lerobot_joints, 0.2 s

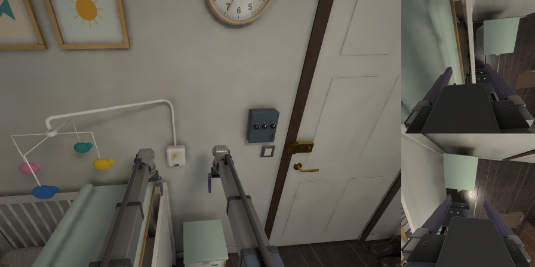R joints -1 148 185 0 -90 1, 793 -172 1042, 0 0 -100, 0 -100 0, 80. L joints 1 151 182 0 -90 -1, 793 168 1045, 0 0 -100, 0 -100 0, 80. Torso joints 797. Camera 65 -22 1777, 88 -7 -48, -8 -100 -1
{"right_j1.pos": -0.6, "right_j2.pos": 148.4, "right_j3.pos": 184.8, "right_j4.pos": -0.3, "right_j5.pos": -89.6, "right_j6.pos": 0.6, "right_grip.pos": 100, "left_j1.pos": 0.6, "left_j2.pos": 151.0, "left_j3.pos": 182.4, "left_j4.pos": 0.3, "left_j5.pos": -89.6, "left_j6.pos": -0.6, "left_grip.pos": 100, "t1.pos": 797.0}

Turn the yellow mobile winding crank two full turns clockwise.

{"right_j1.pos": -0.6, "right_j2.pos": 148.4, "right_j3.pos": 184.8, "right_j4.pos": -0.3, "right_j5.pos": -89.6, "right_j6.pos": 0.6, "right_grip.pos": 100, "left_j1.pos": 0.6, "left_j2.pos": 151.1, "left_j3.pos": 182.5, "left_j4.pos": 0.3, "left_j5.pos": -89.6, "left_j6.pos": -0.6, "left_grip.pos": 100, "t1.pos": 788.1}
